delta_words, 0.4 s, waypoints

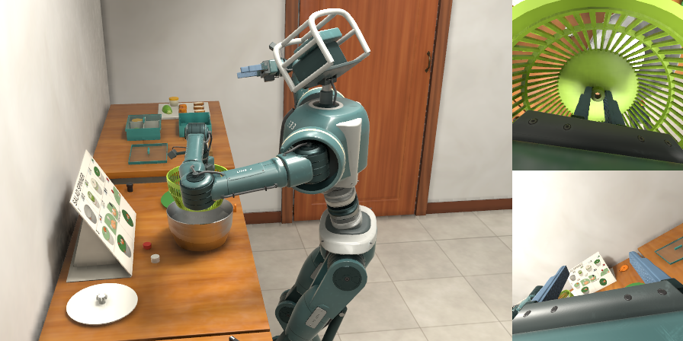R -50 523 2155, -98 10 -18, -13 39 91, 110. L -175 803 1692, 0 100 -2, 52 1 85, 23. Base. Camera 1007, 0 39 92, 100 0 0

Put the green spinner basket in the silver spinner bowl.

R right 0 tipaway 0 L left 8 down 45 away 83 tipaway 1 cw 7 close 23 B500500500
